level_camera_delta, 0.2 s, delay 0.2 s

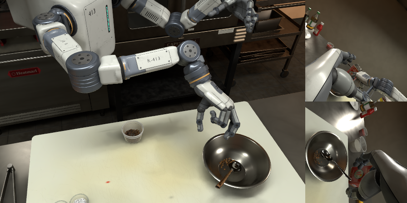R 173 589 514, -11 89 -44, 93 -6 -35, 56, tips 14 11 124, 24 83 125, 6 83 125, -10 40 66, -21 39 60. L 231 393 784, -58 13 -81, -80 11 59, 96, tips 15 12 123, 21 -106 124, 4 -106 125, -13 -107 122, -28 -104 102. Camera 785, 1 69 73, 100 -1 0

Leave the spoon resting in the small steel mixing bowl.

done
